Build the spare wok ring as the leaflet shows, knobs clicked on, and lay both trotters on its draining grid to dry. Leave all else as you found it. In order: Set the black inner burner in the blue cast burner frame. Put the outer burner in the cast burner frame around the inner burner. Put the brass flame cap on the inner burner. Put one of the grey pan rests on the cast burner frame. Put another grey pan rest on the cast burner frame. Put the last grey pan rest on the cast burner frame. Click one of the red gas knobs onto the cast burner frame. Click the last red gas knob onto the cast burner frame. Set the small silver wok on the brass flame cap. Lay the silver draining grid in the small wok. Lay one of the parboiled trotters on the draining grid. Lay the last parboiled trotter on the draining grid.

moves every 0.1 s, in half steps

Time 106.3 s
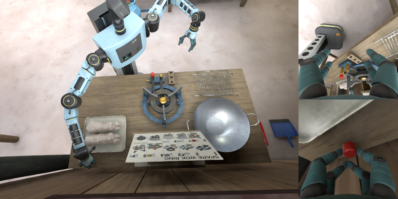C569 R376762231482591463590500456024t518483629i519523631m481504631r481496631e372688321 L558726449477594475572499431083t518550631i519450631m481451631r481550631e521673521

R527418539500470500500i500445450
R544410560500460500500
R562410585500448500500
R579414605502436500500
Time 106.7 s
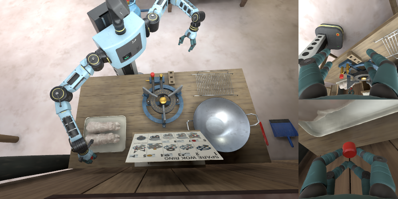C569 R384749240490591459597500478024t518483629i519523631m481504631r481496631e360680328 L558726449477594475572499431083t518550631i519450631m481451631r481550631e521673521

R591422621502426500500
R599432630502418500500e436474570
R602440635502414500500e445484568
R604448637502410500500
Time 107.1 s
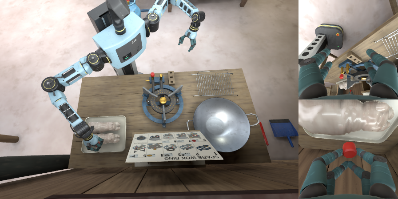C569 R400737260508591459598501522024t518483629i519523631m481504631r481496631e349675340 L558726449477594475572499431083t518550631i519450631m481451631r481550631e521673521

R606454636502406500500
R607458638502404500500
R607462638504402499500
R607464638504402499500
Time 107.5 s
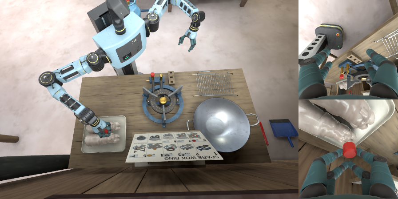C569 R417731283527591469573502568024t518483629i519523631m481504631r481496631e344673347 L558726449477594475572499431083t518550631i519450631m481451631r481550631e521673521

R609466638504402499500
R611468637502402500500
R611470637502402500500
R611470637502404500500
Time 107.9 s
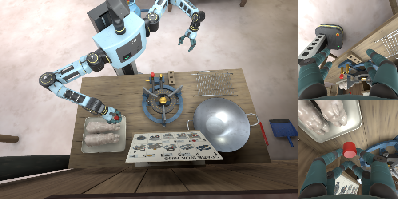C569 R435725305538592487528502596024t518483629i519523631m481504631r481496631e345673346 L558726449477594475572499431083t518550631i519450631m481451631r481550631e521673521

R611472639502408500500t500536476i500445449
R611474639504412499500
R611476639504416499500
R611478639504422499500e605518403 Le500500498
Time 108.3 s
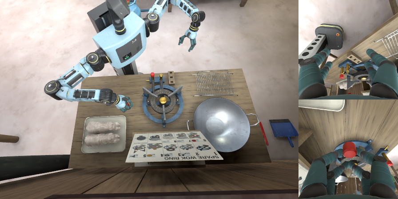C569 R453721327539592507480501598024t518483629i519523631m481504631r481496631e354676333 L558726449477594475572499431083t518550631i519450631m481451631r481550631e521673521

R611480639502430498500e626514402
R611482641502438498500e647508408
R612484643502452498500e667504420
R612486643502470500500e682500435
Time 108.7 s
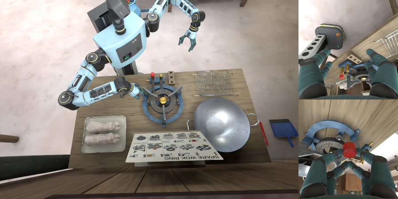C569 R471719350535592519450500587024t518483629i519523631m481504631r481496631e376678318 L558726449477594475572499431083t518550631i519450631m481451631r481550631e521673521

R610490645i500445448e693496455
R610492645e702494478
R610498645e703492502
R610504645e701490527
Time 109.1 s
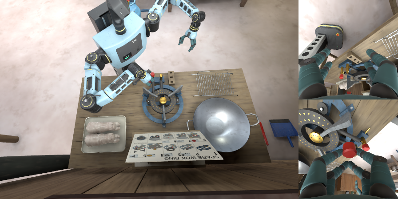C569 R490718372533592521447500585024t518483629i519523631m481504631r481496631e408677313 L558726449477594475572499431083t518550631i519450631m481451631r481550631e521673521

R605516641e684494545
R597528630
R582540611
R565552590
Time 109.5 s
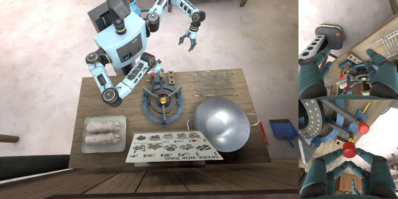C569 R505723392533592521447500585024t518483629i519523631m481504631r481496631e436676321 L558726449477594475572499431083t518550631i519450631m481451631r481550631e521673521

R545562566
R531570546
R518566527
R507554515
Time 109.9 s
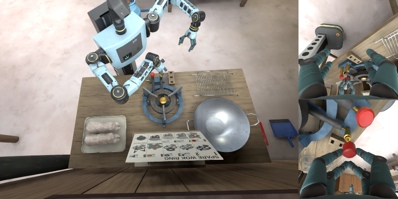C569 R511733400533592521447500585024t518483629i519523631m481504631r481496631e445681327 L558726449477594475572499431083t518550631i519450631m481451631r481550631e521673521

R501536506500500498500
hold
hold
hold
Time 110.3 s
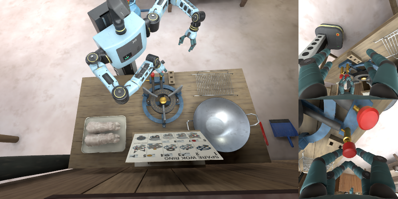C569 R511737400534592521447500585024t518483629i519523631m481504631r481496631e446683327 L558726449477594474572499431083t518550631i519450631m481451631r481550631e521673521

Ri499445447
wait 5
R496500499
hold
hold
hold
R500500498502500502500
R499502496t501536477i499445447
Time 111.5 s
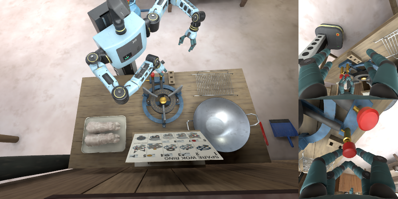C569 R511737400534592521447500585024t518483629i519523631m481504631r481496631e446684327 L558726449477594474572499431083t518550631i519450631m481451631r481550631e521673521

R503504495505500505500
R503506493507500505500i499445446
R503508495507500505500
R501510496505500503500
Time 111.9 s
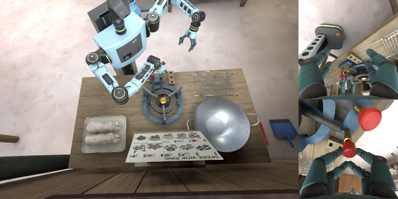C569 R512738399532592525447496585024t519483629i519523631m481504631r481496631e445685327 L558726449477594474572499431083t518550631i519450631m481451631r481550631e521673521

R499514496
R498516498
R498516498
R496516501
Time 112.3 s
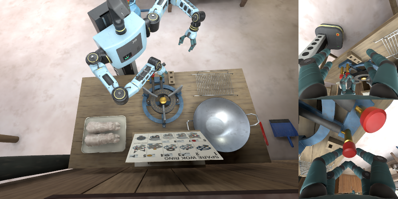C569 R512740399531592525447494584024t519483629i519523631m481504631r481496631e445686327 L558726449477594474572499431083t518550631i519450631m481451631r481550631e521673521

hold
hold
hold
R496506499
R498512498
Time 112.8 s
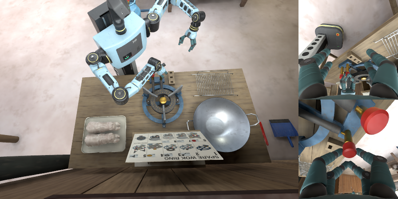C569 R512741399531592525447495584024t519483629i519523631m481504631r481496631e445687327 L558726449477594474572499431083t518550631i519450631m481451631r481550631e521673521

R496518499
R496524499
R498526498t500538473i500445451
R498528498
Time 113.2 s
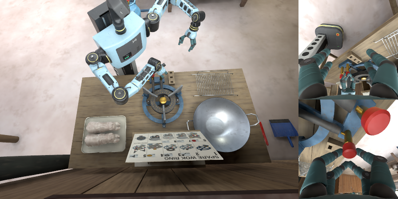C569 R512742399531592525447495584023t519483629i519523631m481504631r481496631e445687327 L558726449477594474572499431083t518550631i519450631m481451631r481550631e521673521

hold
hold
Rt500536476
hold
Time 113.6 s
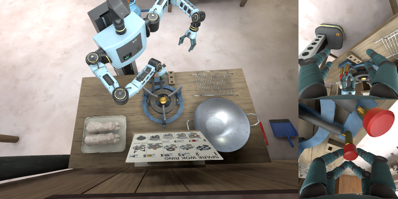C569 R512743399530592525447494585022t519485627i519524631m481504631r481496631e445688327 L558726449477594474572499431083t518550631i519450631m481451631r481550631e521673521

hold
R494508501
R494500501
R494496501
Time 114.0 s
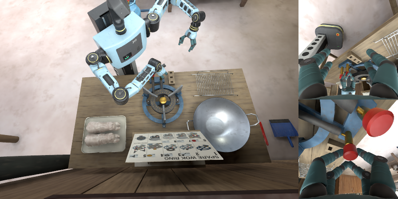C569 R512743399530592525447494585022t518485627i519524631m481504631r481496631e445688327 L558726449477594474572499431083t518550631i519450631m481451631r481550631e521673521

R494494501
R494494501
hold
hold
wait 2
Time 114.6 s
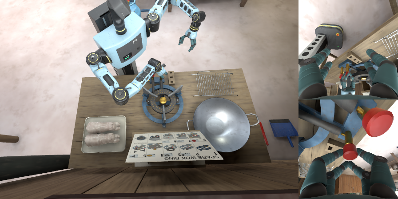C569 R512743399531592525447495584023t518485628i519523631m481504631r481496631e444688327 L558726449477594474572499431083t518550631i519450631m481451631r481550631e521673521

Rt500520490i500464482m500468476r500532476
Rt500501500i500501500m500499500r500499500
Rt500498500i500502500m500502500r500498500
Rt500497500i500504500m500504500r500496500
Rt500489501i500509500m500515500r500486500
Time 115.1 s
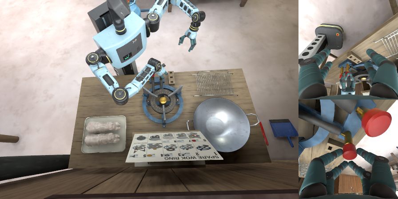C569 R512743399531592525447495584031t518480629i519527631m481508631r481491631e444688327 L558726449477594474572499431083t518550631i519450631m481451631r481550631e521673521

Rt500484502i500511500m500522500r500479500
Rt500487502i500506500
Rt500497501i500498500
Rt500504501i500494500
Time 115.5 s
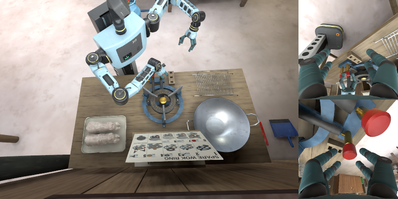C569 R512743399531592525447495584049t518468631i519533631m481528632r481472631e444687327 L558726449477594474572499431083t518550631i519450631m481451631r481550631e521673521

Ri500495500
R498494500
R498484500
R498466500t500505500i500495500m500494500r500506500
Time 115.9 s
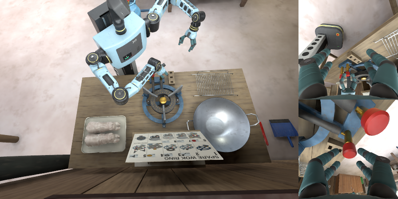C569 R512741399531592525447494584042t518472631i519529631m481529632r481471631e444687327 L558726449477594474572499431083t518550631i519450631m481451631r481550631e521673521

R498444500t500506500i500495500e504470499
R498424500i500495500m500494500r500506500e503458497
R498408500t500504499i500494499m500493499r500506499
R496406501t500513496i500480494m500480493r500519493
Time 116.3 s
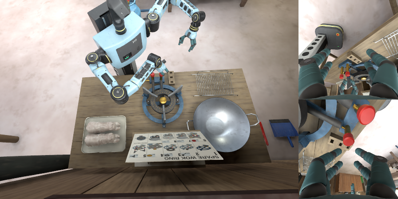C569 R512729399531592525447495584028t518479631i519522631m481521631r481479631e445681327 L558726449477594474572499431083t518550631i519450631m481451631r481550631e521673521

R496414501t500501500i500498500m500500499r500500499
R496430501t500497501m500505501r500496501
R498450500
R498470500
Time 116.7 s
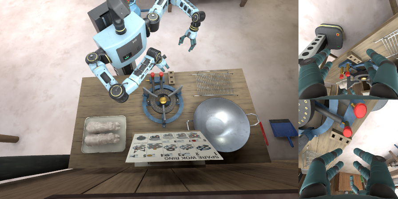C569 R512718399531592525447495584026t518479631i519521631m481521631r481479631e445676327 L558726449477594474572499431083t518550631i519450631m481451631r481550631e521673521

R498484500
hold
hold
hold
hold
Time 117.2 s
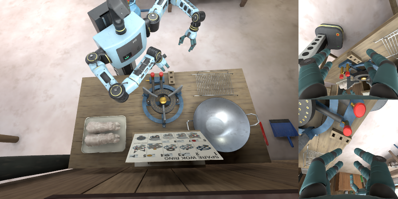C569 R512717399531592525447495584027t518478631i519522631m481522631r481479631e445675327 L558726449477594474572499431083t518550631i519450631m481451631r481550631e521673521

B502504496
B505511489
B509519481
B513527473
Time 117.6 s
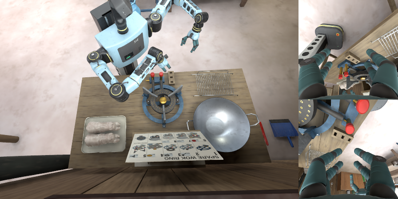C569 R516717397532592524450495586027t518478631i519522631m481522631r481479631e447675328 L564726446477594475570498428083t518550631i519450631m481451631r481550631e528673520

B517535466
B520541459
B523546454
B526550449
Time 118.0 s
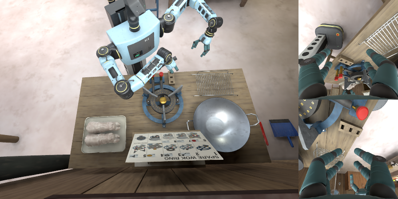C569 R531717393535592520461495592027t518478631i519522631m481522631r481479631e453675332 L585726434473594478560499420083t518550631i519450631m481451631r481550631e556673513

B529554445
B530557441
B531560439
B532561439
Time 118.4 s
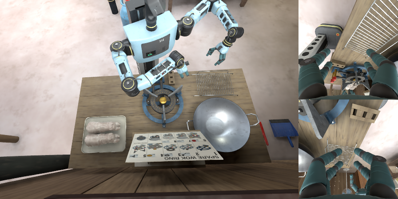C569 R550717382537592513478495597027t518478631i519522631m481522631r481479631e462675336 L610726414470594484545499411083t518550631i519450631m481451631r481550631e594673497

B532560439
B531559440
B530557442
B528554445
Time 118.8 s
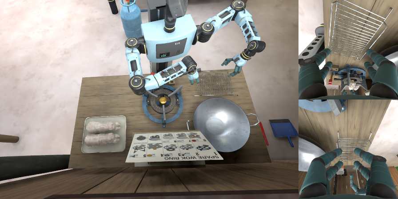C569 R567717368539592507496495600027t518478631i519522631m481522631r481479631e472675339 L632726389468594489528499404083t518550631i519450631m481451631r481550631e632673473

B526549449
B523545455
B520539461
B516533467
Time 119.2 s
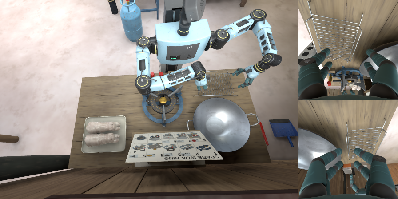C569 R577717356540592502509494599027t518478631i519522631m481522631r481479631e480675339 L645726368466594494516499401083t518550631i519450631m481451631r481550631e657673451

B512525474
B508518482
B505510490
hold
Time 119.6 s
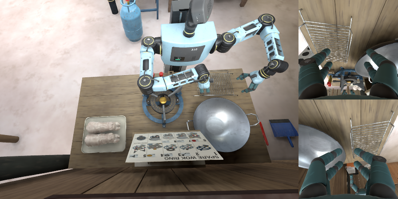C569 R581717352540592500513495599027t518478631i519522631m481522631r481479631e483675339 L648726361466594495511499401083t518550631i519450631m481451631r481550631e666673440

hold
hold
hold
hold
